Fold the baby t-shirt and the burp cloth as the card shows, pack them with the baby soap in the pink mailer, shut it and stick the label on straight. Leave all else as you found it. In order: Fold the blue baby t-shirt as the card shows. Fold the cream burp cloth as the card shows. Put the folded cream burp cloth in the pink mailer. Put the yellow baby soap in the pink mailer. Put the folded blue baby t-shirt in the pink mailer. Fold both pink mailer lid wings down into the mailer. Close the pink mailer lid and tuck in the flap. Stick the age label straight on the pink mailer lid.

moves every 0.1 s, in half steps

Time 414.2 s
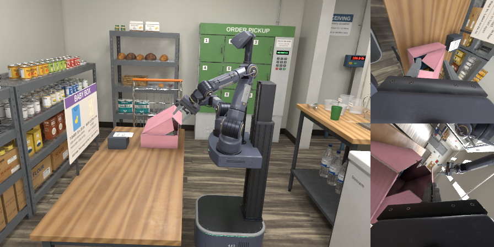C517 R496626721499500400573432499002e566624817 L494610630440577522421438501056e594545656

R490508498502500535500e491496500
R490508498502500535500e490496498
R490508498501502533500e490506498
R495504498502502521500e497510499
R499498498501500506500
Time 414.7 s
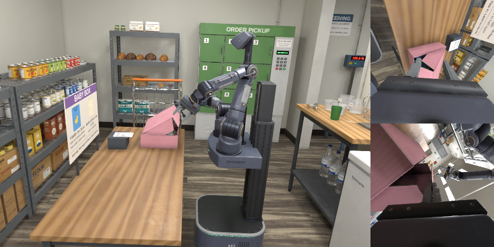C517 R494628721498500400587451499002e564625817 L494610630440577522421438501056e594546656

R506494499499500489500
R513492498499500476500
R517490498500500469500
R517488498500500464500
R514486497500500464500
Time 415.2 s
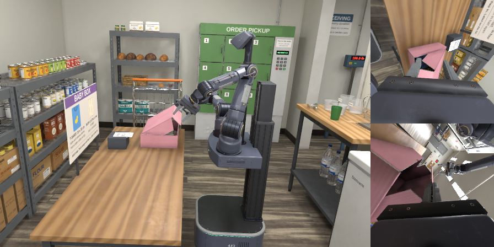C517 R497625721498499400571429499002e566619817 L494610630440577522421438501056e594546656

R514486497501498466500
R513484498501498466500
R513484498500498464500
R513484498500498464500
R512484496501498466500e505474497
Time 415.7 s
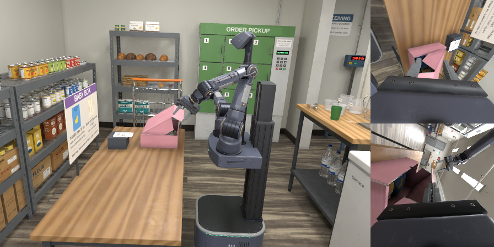C517 R500621721497500400542409499002e569610816 L494610630440577522421438501056e594546656

R510484497500498469500e505476497
R508486498501498475540e502472495
R505492497501498484540e500480496
R504496498500498496540
R502500499501498502540
